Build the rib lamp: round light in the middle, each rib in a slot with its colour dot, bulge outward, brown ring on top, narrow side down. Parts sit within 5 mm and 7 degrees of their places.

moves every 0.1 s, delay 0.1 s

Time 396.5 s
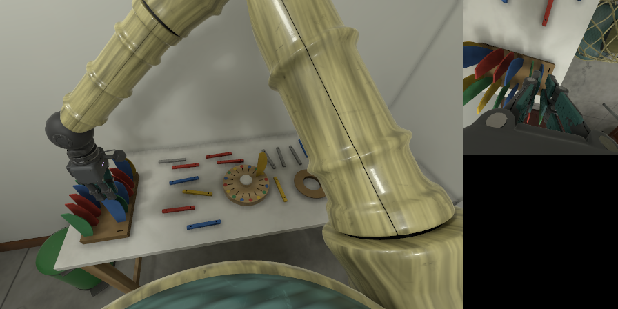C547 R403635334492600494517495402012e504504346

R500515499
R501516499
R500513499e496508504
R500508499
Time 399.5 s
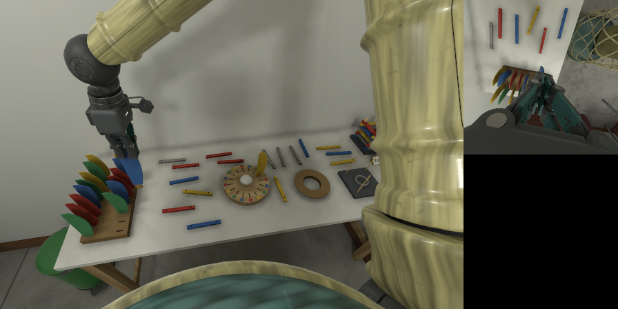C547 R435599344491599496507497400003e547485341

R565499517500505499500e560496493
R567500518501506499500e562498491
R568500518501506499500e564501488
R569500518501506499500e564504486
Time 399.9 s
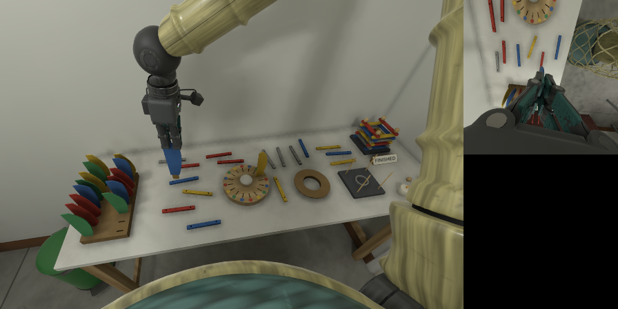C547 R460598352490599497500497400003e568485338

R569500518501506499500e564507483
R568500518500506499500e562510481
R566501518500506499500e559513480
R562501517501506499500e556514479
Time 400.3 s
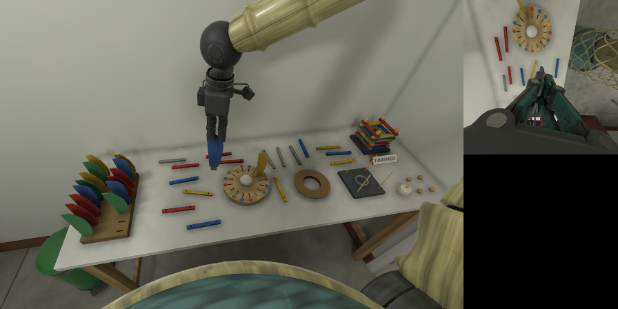C547 R493598361489599499490498401003e603490329

R557500515501505498500e549515479
R551501514501505498500e543516480
R544503513501505499500
R539506511501504499500
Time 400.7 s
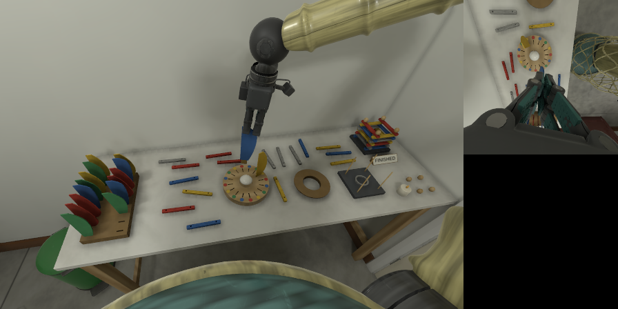C547 R515598368490599501482499402003e624497321

R532514509
R526523508500502499500e516515499
R519533506500502499500e510516506
R514541504e504514510
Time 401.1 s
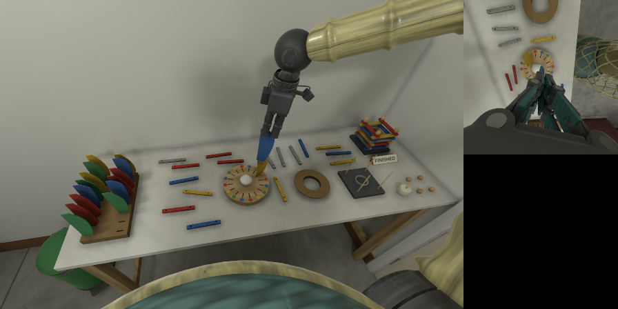C547 R527608371490600502479500402003e632504319

R508546502e497512515
R503545500e493511518
R500538499e492509517
R500530499e493507514
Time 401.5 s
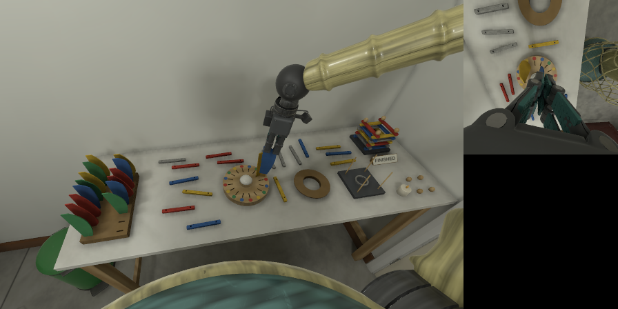C547 R530627372491600502479500402003e629509327

R500520500e495505509
R500512499e497504505
Re499502502
hold
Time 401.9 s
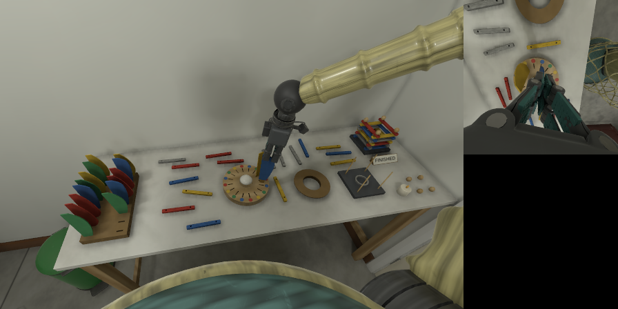C547 R530633372491600502479500402003e628511329

R499500500
hold
hold
hold
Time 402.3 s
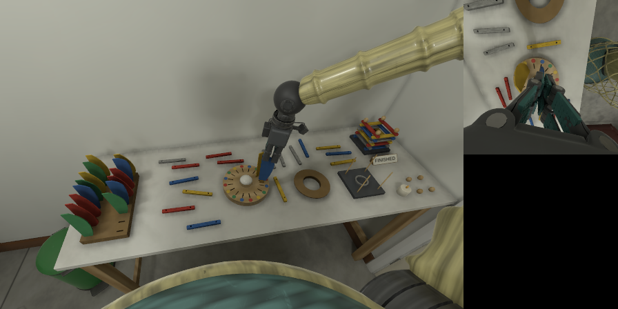C547 R530634372491600502479500402003e628511330

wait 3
R500501499
R501503499
R500504499
R500505499
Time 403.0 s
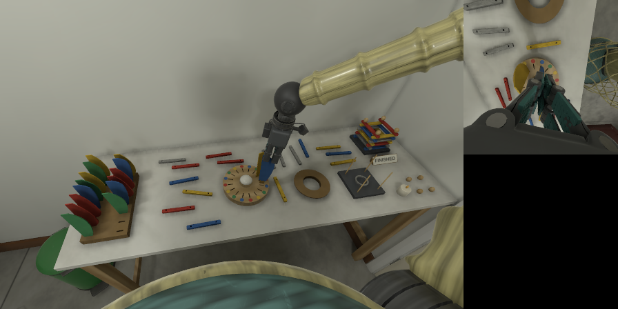C547 R530635372491600502479500402003e627511330

R500506500
R499505500
R499504500
R499504500
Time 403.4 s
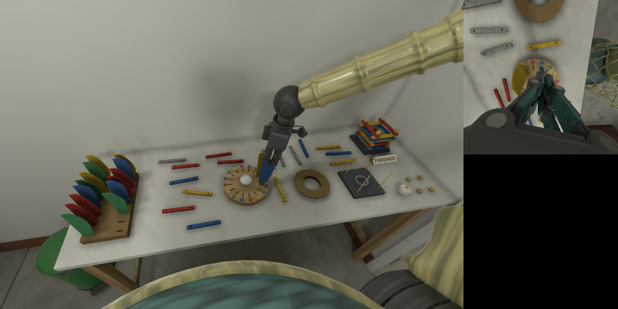C547 R530637372491600502479500402003e626512331

R500504499
R500505499
R499507500
R499508500e498505505
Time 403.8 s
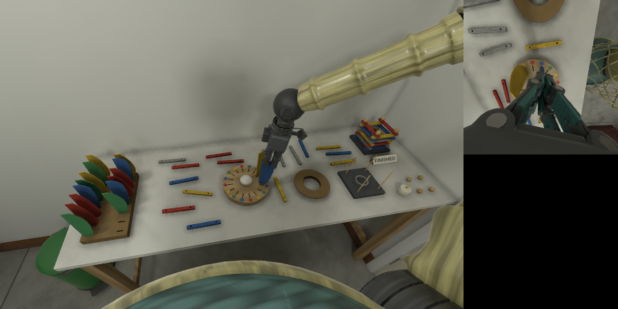C547 R530640372491600502479500402003e625512333

R500507500e500505504
R500506500e499503503
R500504499e499501502
R499502499e499501501
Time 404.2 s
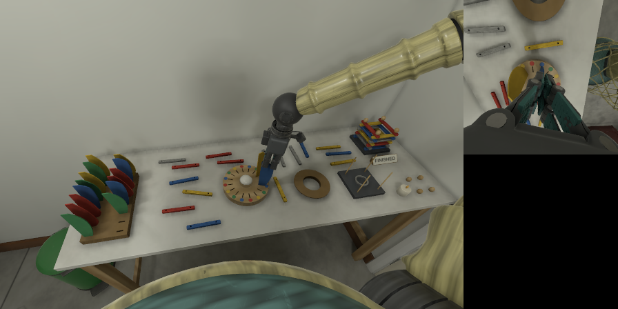C547 R530642372491600502479500402003e625513334

Re499501501
hold
R500502500
hold
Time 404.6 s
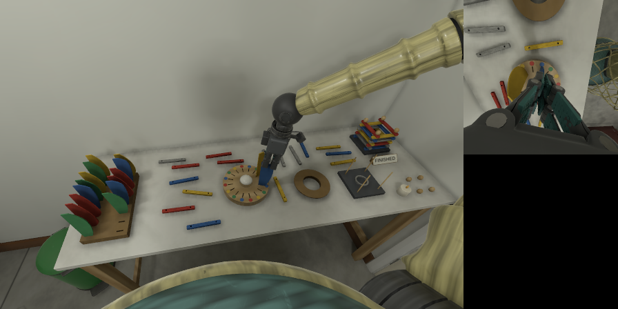C547 R530642372491600502479500402003e625513334

R500502500500501500500
R500502500500501500510
R500502499500500500506
hold
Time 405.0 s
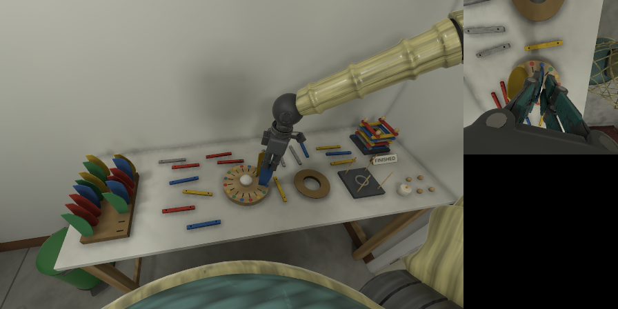C547 R530643371491600502478500402016e625514334

R499499500
R499499500
hold
hold
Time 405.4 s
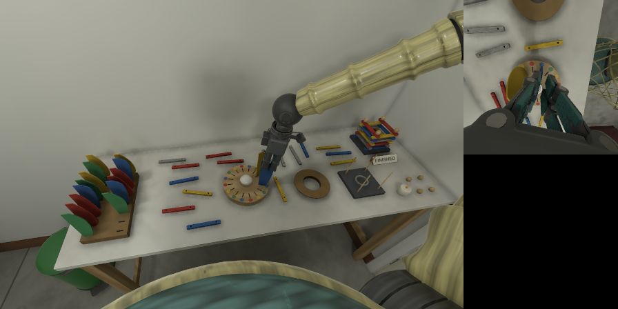C547 R530643372491600502478500402012e625513334

R500496500
R499490500
R498482499
R497475499e506493489
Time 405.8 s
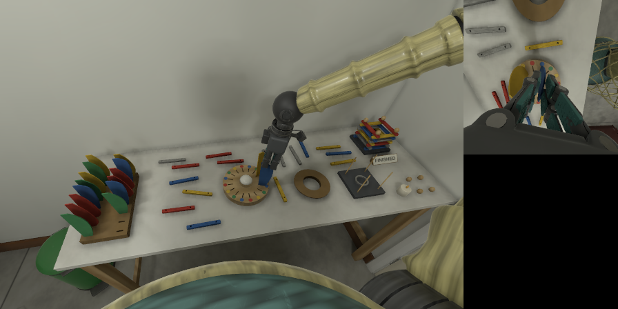C547 R530640371491600502478500402012e625513333

R493475498e503493491
R488478497500499500500e496491496
R481486495500498500500e487490503
R474493495500497500500e478489511
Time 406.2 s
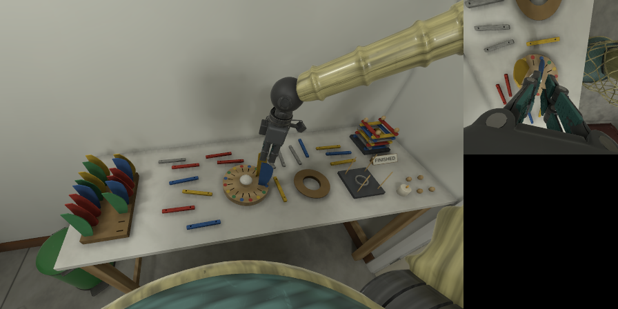C547 R526630370491600502479500402012e626509329

R467498493500497500500e470489516
R461499491500497500500e464489519
R456500489501496500500e458489520
R449500488501496500500e450488522
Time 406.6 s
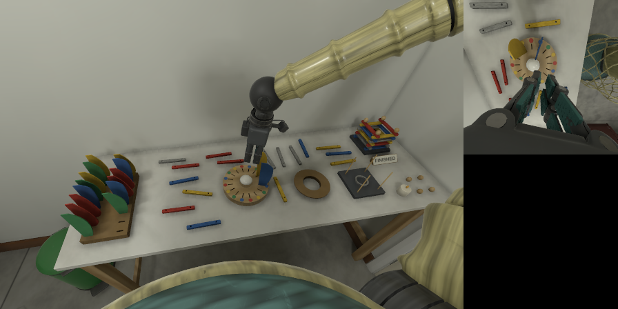C547 R511629367491600502484501401012e613504336

R441499486500495500500e442489523
R435499485500494500500e437491522
R430500484501494501500e433493520
R428500484501494501500e430495517
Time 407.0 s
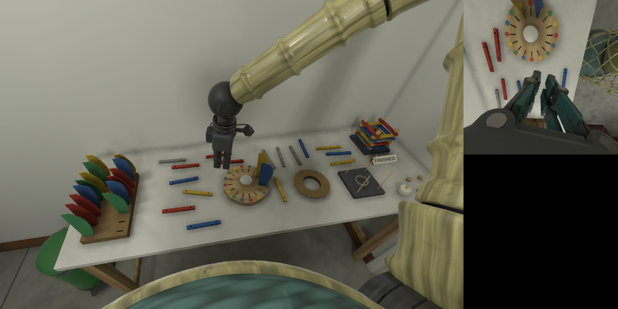C547 R481629359492600502493502400012e580498347

R427499483501494501500e430498513
R426499483500493501500e432502510
R427500484500493501500e433505507
R428500485501494501500e436507505
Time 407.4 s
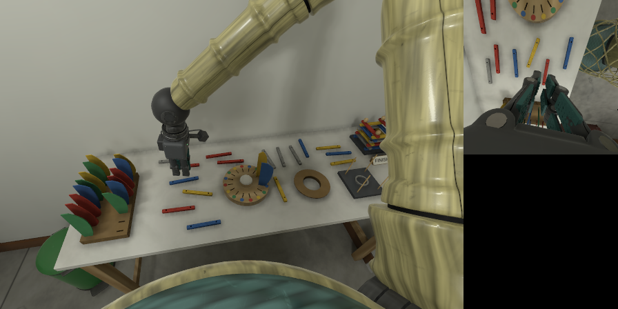C547 R453629352492600502502502400012e557497351

R433499485501495501500e442509503
R438499486501495501500e448510500
R445500488501495501500e454510499
R452501489501495501500e459510498
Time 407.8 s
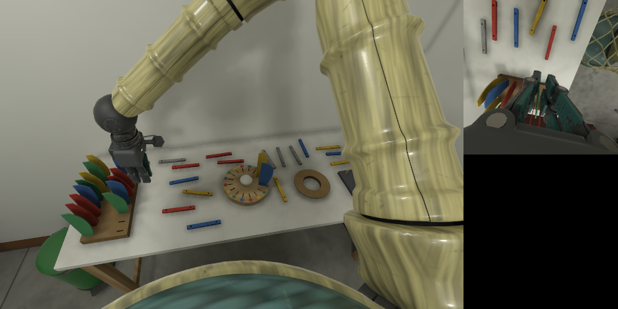C547 R425629345492600502510503401012e530501352

R459504491500496501500e465510498
R465506493500497501500e470511498
R472509495501498501500e475511499
R479510496501498501500
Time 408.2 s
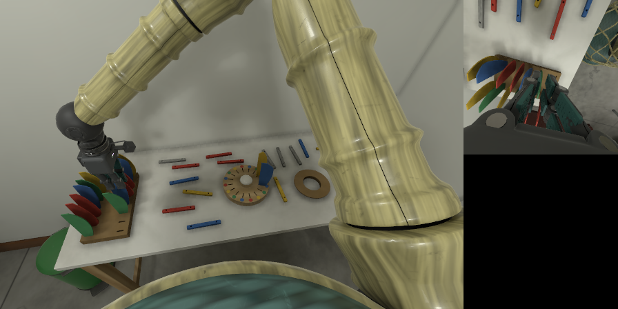C547 R408631341491600502516503401012e514506351

R486508497
R492505498
hold
R499500500
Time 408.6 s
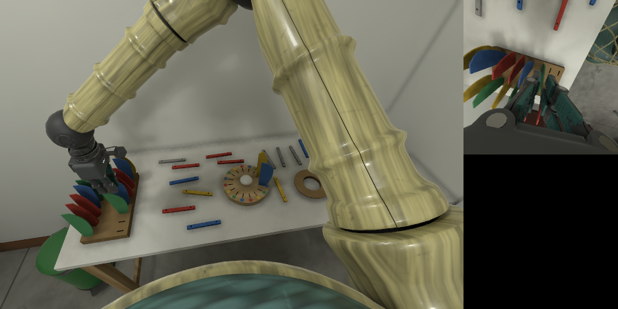C547 R402635340491600502517504402012e507509350

hold
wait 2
R500500498
R501502496
R500506497
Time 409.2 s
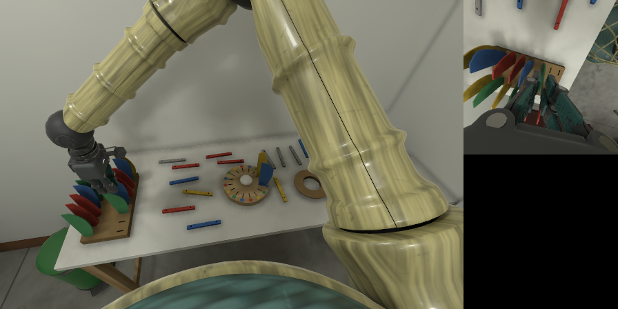C547 R402635339491600502517504402012e506509350

R500511499
R500515500
R500516500
R500512500
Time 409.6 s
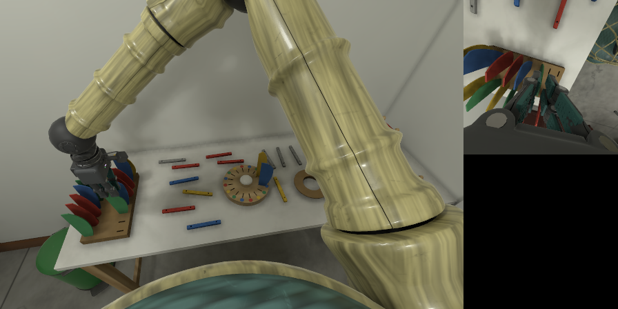C547 R402639338491600502517504402012e504511350

R500507500
R500503500
hold
hold
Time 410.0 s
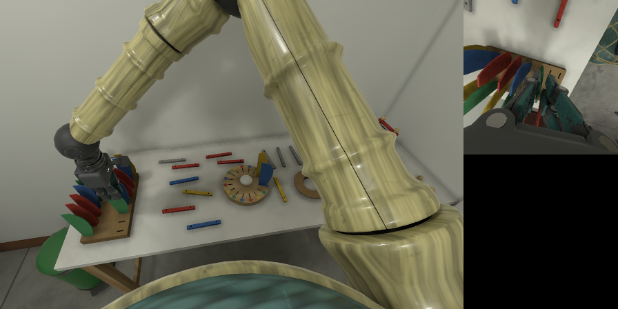C547 R402643339491600502517504402012e503512350

R500500500500499500488
hold
hold
hold
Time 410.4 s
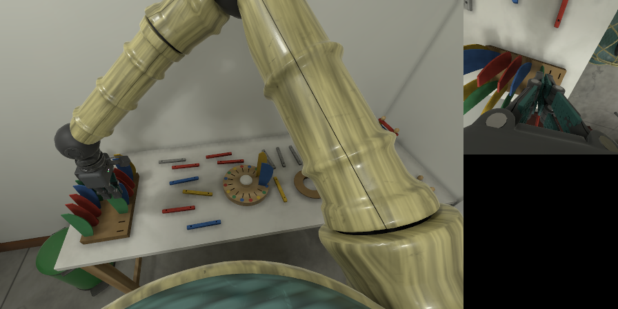C547 R402643339491600502518504402003e503512351

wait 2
R500496499e502500500
R500491499e505497500
R501482499e508492498
R502473500e513487497
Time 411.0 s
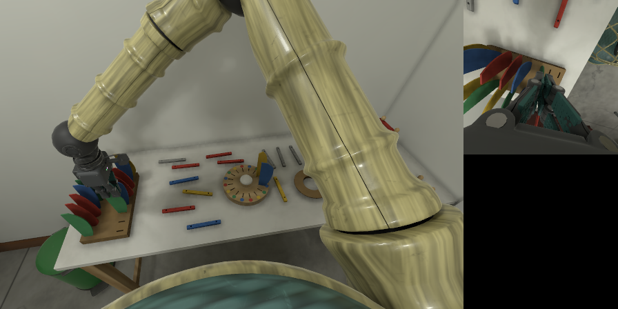C547 R402639338491600502518504402003e505510350

R506463501500499500500e520484498
R511455503500498500500e528481498
R517449506500497500500e536480498
R522447508499496499500e541481499
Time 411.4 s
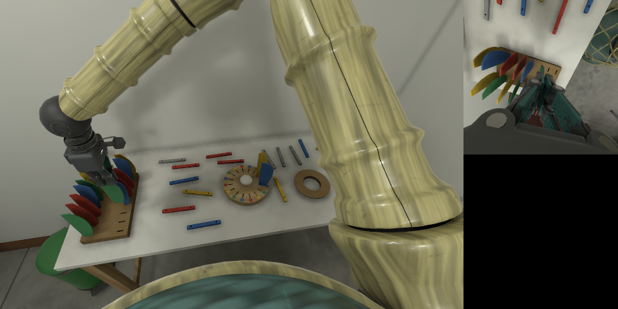C547 R406623339490599503520505402003e513504349

R529452510499495499500e545485501
R534461513499494499500e548490503
R540471517499492499500e551496505
R546480520499491499500e554501506
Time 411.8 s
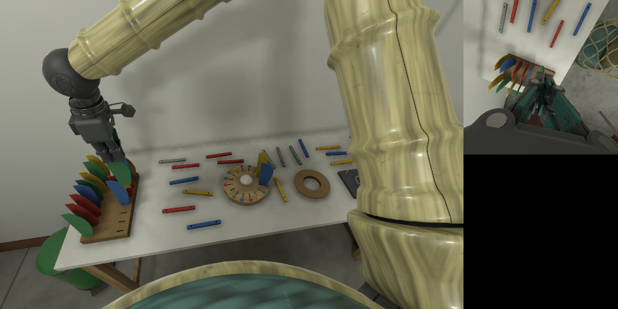C547 R419603345490600501528504404003e532497350

R552489523499491499500e558507508
R557496526499490499500e561511508
R561500528499488499500e564515506
R563501528499488499500e565518503
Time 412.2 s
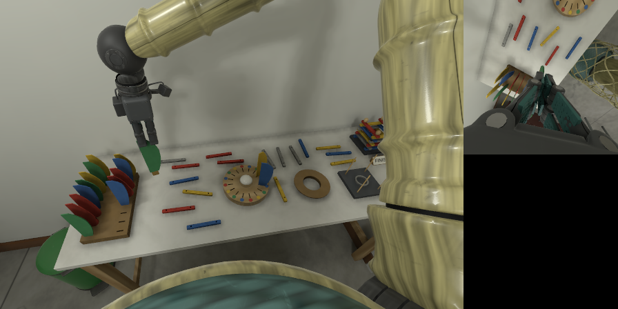C547 R442599355490600499542503409003e558500353

R564500529499488499500e565520499
R565500529499488499500e563522496
R565501529499488498500e561522493
R564502529499488498500e557522490
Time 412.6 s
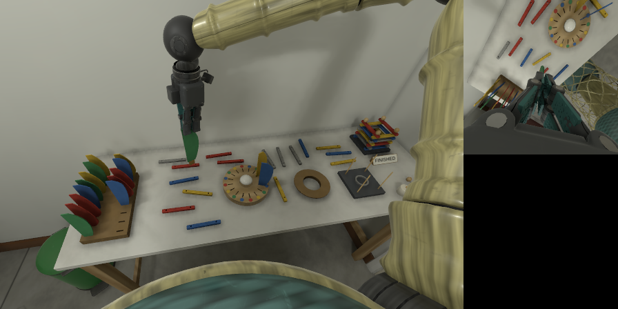C547 R473598370491600496560502420003e593511352

R561501528500488499500e553522487
R559501526500488499500e548521486
R554500524499490498500e541519486
R548501522499491498500e534517487
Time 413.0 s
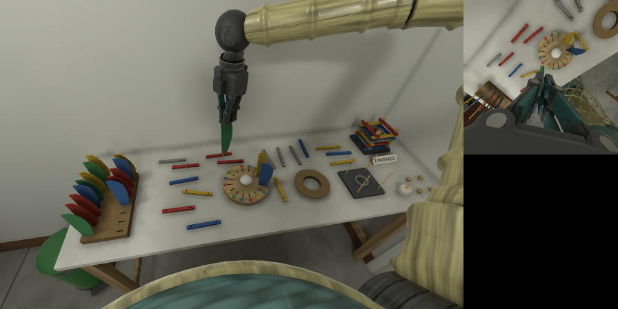C547 R499598382493600494572501431003e615520346

R541503519500492499500e528516489
R536506517500493499500e523514491
R530515514500494499500e517515494
R524523511500495499500e514516497
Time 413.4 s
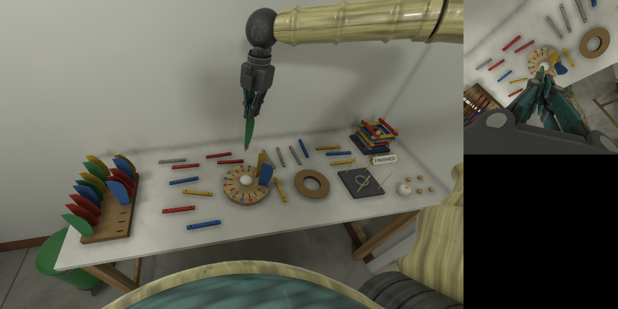C547 R514600389494600493579500438003e624526343

R518533508500497499500e509516501
R513540505500498499500e506517504
R507545502e502518506
R502545501501499500500e498516508
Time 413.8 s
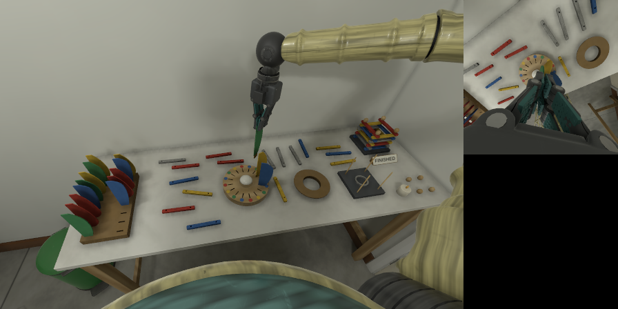C547 R521618392495600492582499442003e629535343

R500539500e498513507
R499530499e498510506
R500520499
R500511500
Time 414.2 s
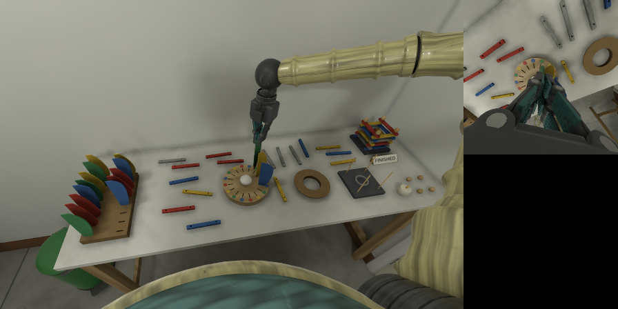C547 R521632392495600492582499443003e628539346

R499504500
R499501499
hold
hold
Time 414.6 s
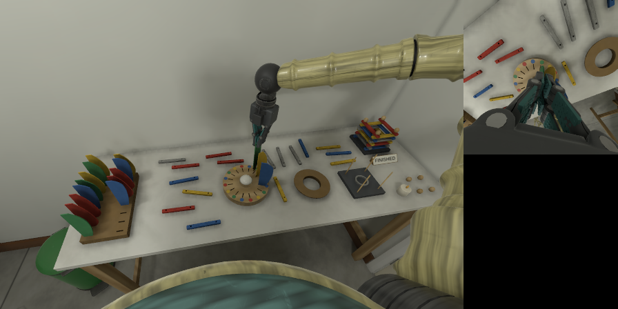C547 R521634392495600493582500443003e628540346

hold
hold
R499499500
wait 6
R499501499
R498503499
R499504499
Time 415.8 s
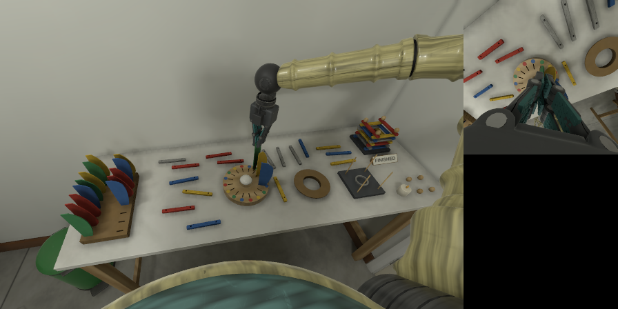C547 R521634392495600493582500443003e627540347

R499504499
R500504500
R500504500
R500504500
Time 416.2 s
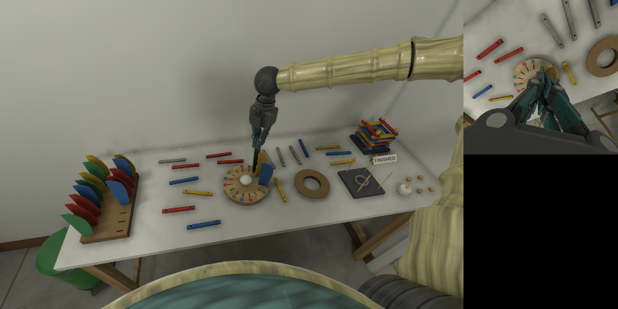C547 R521636392495600493582500443003e627540347

R500504499
R499505499
R499506500
R500507500
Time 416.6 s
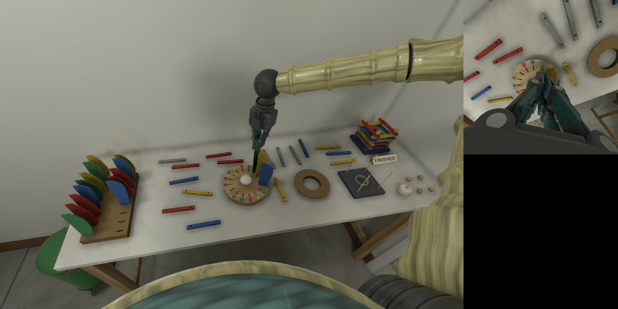C547 R521638392495600493582500443003e627541347

R500507500
R500507499
R499506499
R499504500
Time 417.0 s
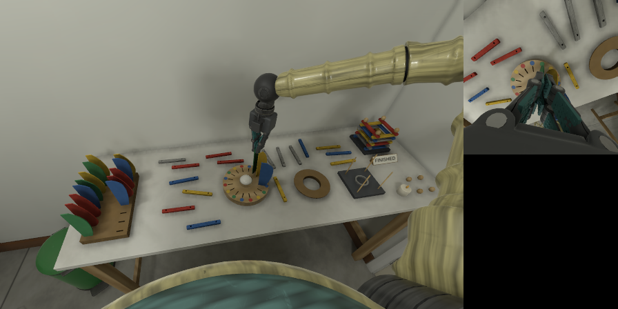C547 R521641392495600493582500443003e626542348

R500502500e500504501
Re502504500
hold
hold
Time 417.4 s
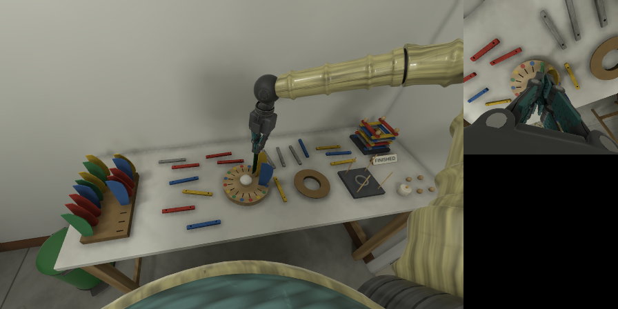C547 R521642392495600493582500443003e626543348

hold
R499501499500500500510
R499501499500500500506
hold
R500499500
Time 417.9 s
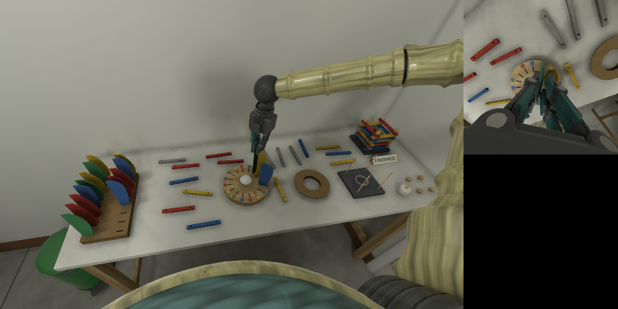C547 R521642392495600493582500442012e626543348

R500499500
hold
hold
R499496500
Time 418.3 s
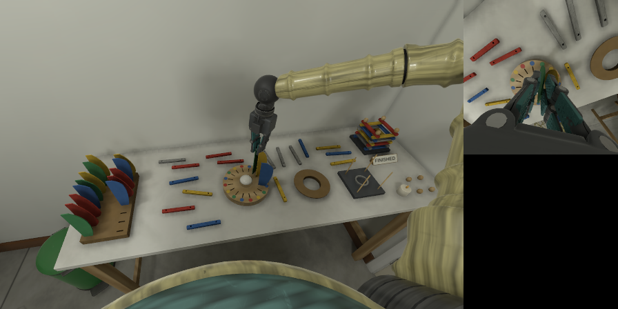C547 R521642392495600493582500443012e626543348

R499490500
R499481499
R498476499
R493475498500501500500e499490497
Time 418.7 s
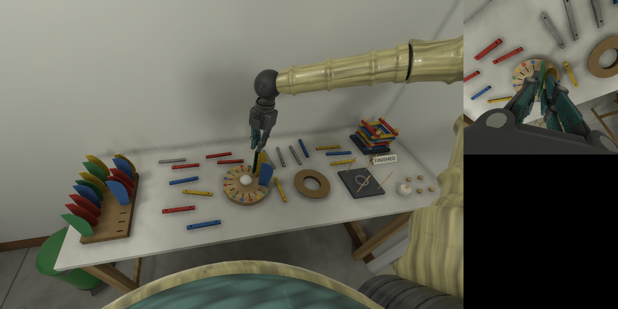C547 R521635392495600493582500443012e627540347

R488478496500502499500e494492501
R481486494500503499500
R475493492500505500500
R469497490499506500500
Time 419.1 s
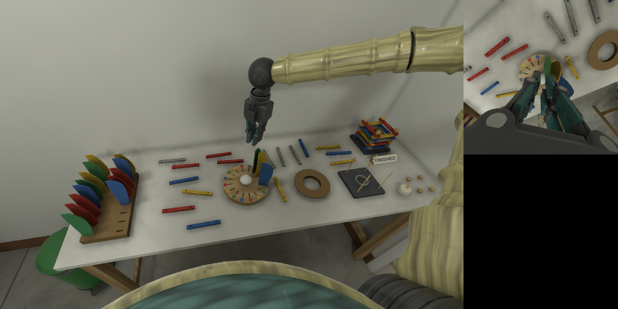C547 R513628390495600493579500439012e622535349

R463499488499507500500e472491516
R456500487500508499500e466490518
R451500485500509499500e459488519
R444500482500510500500e452487519
